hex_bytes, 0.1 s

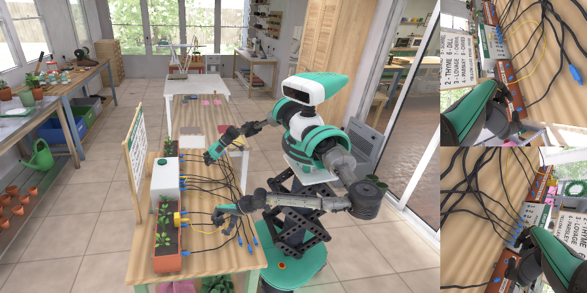R -56 746 1154, -61 68 40, -32 26 -91, 12, tips 17 27 106, 18 66 107, 7 43 74, -10 40 66, -21 39 60. L 14 744 650, -46 76 -46, 58 -14 -80, 12, tips 18 -28 106, 17 -67 108, 6 -44 74, -10 -40 66, -21 -39 60. Base. Camera 864, 1 49 87, 100 -3 0

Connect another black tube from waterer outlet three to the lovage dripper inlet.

7FC69A894892864925DF880080080080080080080080080080080080080080080087D81A7B474682D6D8E0C800800800800800800800800800800800800800800800800800800
